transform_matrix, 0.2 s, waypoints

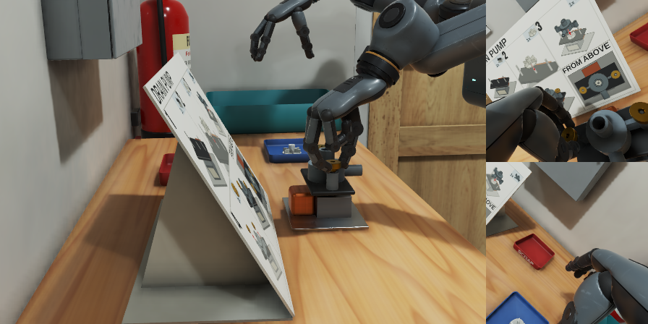R 530 -191 233, 0 0 -100, 100 0 0, 96, tips 17 -13 122, 29 106 123, 6 107 125, -18 107 121. L 570 255 108, 0 0 -100, -99 -14 0, 17, tips 17 -29 123, 25 -62 124, 6 -62 124, -14 -42 57. Camera 859 1059 341, -18 -95 -27, -98 19 -2
right matrix: -0.001 1.000 -0.003 0.530 1.000 0.001 -0.002 -0.191 -0.002 -0.003 -1.000 0.233; gripper: 0.096; thumb: 0.017 -0.013 0.122; index: 0.029 0.106 0.123; middle: 0.006 0.107 0.125; ring: -0.018 0.107 0.121
left matrix: 0.139 -0.990 0.001 0.570 -0.990 -0.139 -0.001 0.255 0.001 -0.001 -1.000 0.108; gripper: 0.017; thumb: 0.017 -0.029 0.123; index: 0.025 -0.062 0.124; middle: 0.006 -0.062 0.124; ring: -0.014 -0.042 0.057

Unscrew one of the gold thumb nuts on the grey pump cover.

right matrix: 0.000 1.000 0.000 0.531 1.000 0.000 0.000 -0.190 0.000 0.000 -1.000 0.233
left matrix: 0.894 -0.447 0.009 0.572 -0.447 -0.894 -0.002 0.254 0.009 -0.003 -1.000 0.106; gripper: 0.003; thumb: 0.019 -0.046 0.118; index: 0.024 -0.053 0.121; middle: 0.006 -0.053 0.121; ring: -0.013 -0.041 0.058
